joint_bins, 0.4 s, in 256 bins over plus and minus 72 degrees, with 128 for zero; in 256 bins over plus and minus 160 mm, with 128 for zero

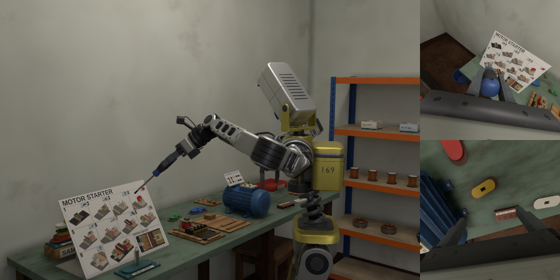R joints 66 111 -94 82 -77 66 5, 180 -663 136, -1 0 -100, -60 -80 0, 109. L joints 139 72 -117 125 -109 67 57, 483 290 424, 79 0 -61, 0 -100 0, 32. Torso joints 470. Base. Camera 59 1747 717, 18 -97 -14, -98 -18 0

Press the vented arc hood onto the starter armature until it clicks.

132 137 104 131 134 109 115 253 128 128 128 128 128 128 128 53 127 128 128 128
